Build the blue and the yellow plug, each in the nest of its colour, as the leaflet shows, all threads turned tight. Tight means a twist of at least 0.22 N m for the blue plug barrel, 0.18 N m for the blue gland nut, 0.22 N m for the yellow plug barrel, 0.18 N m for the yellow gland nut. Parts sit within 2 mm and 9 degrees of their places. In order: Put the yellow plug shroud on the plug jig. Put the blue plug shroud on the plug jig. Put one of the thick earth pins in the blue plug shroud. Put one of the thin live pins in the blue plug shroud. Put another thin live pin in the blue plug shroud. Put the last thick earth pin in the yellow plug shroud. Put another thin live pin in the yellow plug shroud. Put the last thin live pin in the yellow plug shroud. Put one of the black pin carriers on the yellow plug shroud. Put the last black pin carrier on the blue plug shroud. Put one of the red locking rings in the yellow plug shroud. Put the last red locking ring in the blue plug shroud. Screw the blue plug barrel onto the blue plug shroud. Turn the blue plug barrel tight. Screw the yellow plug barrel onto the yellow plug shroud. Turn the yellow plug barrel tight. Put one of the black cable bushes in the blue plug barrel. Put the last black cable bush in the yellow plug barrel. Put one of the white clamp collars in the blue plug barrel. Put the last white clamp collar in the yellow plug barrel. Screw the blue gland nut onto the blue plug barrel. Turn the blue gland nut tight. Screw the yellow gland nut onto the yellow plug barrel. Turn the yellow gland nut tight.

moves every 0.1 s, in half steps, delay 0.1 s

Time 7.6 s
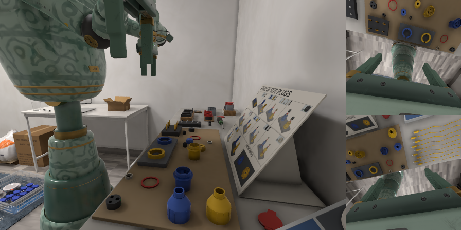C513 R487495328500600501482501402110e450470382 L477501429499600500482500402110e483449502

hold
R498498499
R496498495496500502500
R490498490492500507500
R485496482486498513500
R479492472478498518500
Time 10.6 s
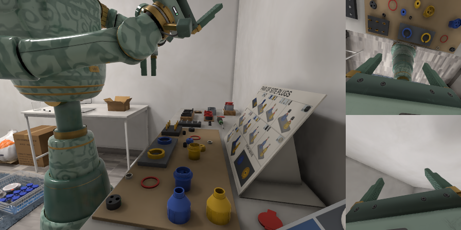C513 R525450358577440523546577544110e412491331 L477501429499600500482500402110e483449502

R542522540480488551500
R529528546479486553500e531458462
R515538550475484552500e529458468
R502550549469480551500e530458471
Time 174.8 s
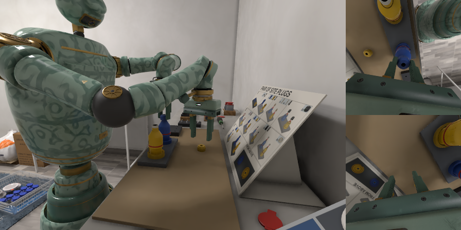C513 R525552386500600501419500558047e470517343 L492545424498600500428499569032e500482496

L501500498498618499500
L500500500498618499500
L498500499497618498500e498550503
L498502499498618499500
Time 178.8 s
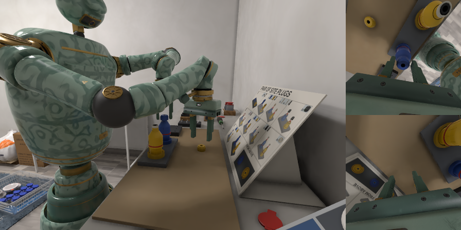C513 R525552386500600501419500558047e470517343 L492545424500600500404500473043e499474495

L497498501499382502500
L500498500500390500460
L500498500500432500460
L497498501500476500462
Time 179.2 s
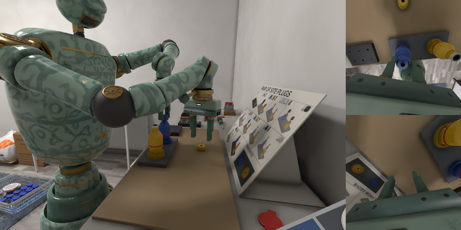C513 R525552386500600501419500558047e470517343 L492545424500600500454500411031e497465492

hold
L498500499500510500500
L498500499500550500500
L500500500500594500500
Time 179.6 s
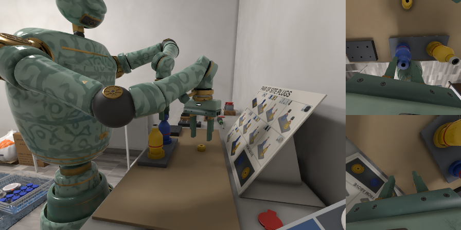C513 R525552386500600501419500558047e470517343 L492545424500600500452500412031e497464492

L499500502500614500500
L499500502500618500500
L500500500500620500500
L500500500501618498500
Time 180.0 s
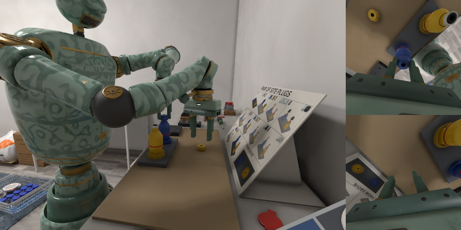C513 R525552386500600501419500558047e470517343 L492545424499600500403499478031e499472495

L500500500501618498500
L500500500498616499500
L502500501498618499500e503550506
L500500500499620497500
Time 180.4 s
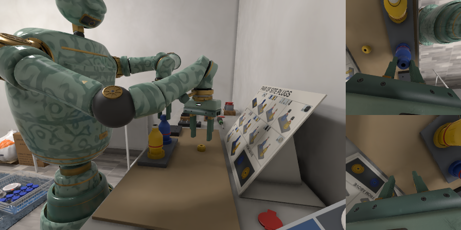C513 R525552386500600501419500558047e470517343 L492545424499600500421499561031e500481496

L501500498499620497500
L501500498498618499500
L501500498498618499500
L500500500497618498500
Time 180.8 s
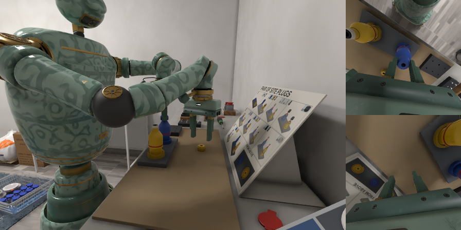C513 R525552386500600501419500558047e470517343 L492545424499600501498499600031e500490496

L498500499497618498500e496546502
L499500497498616499500
L499500497500618500500
L498500499499618502500e493550496
